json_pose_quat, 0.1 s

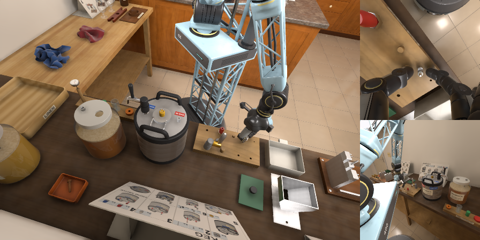R 122 545 55, 0 0 -100, -100 -9 0, 23, tips 0 -25 176, 30 125 157, 0 22 178, -30 120 161. Base. Camera 665 782 763, -34 -51 -79, -88 47 7
{"arm": {"position": [0.122, 0.545, 0.055], "rotation": [0.000, 0.737, -0.675, -0.003], "gripper": 0.023, "thumb": [0.000, -0.025, 0.176], "index": [0.030, 0.125, 0.157], "middle": [0.000, 0.022, 0.178], "ring": [-0.030, 0.120, 0.161]}, "base": [0.000, 0.000, 0.000]}

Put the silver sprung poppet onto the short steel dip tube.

{"arm": {"position": [0.122, 0.545, 0.056], "rotation": [0.000, 0.738, -0.675, -0.003], "gripper": 0.019, "thumb": [0.000, -0.022, 0.176], "middle": [0.000, 0.018, 0.178], "ring": [-0.030, 0.125, 0.157]}}
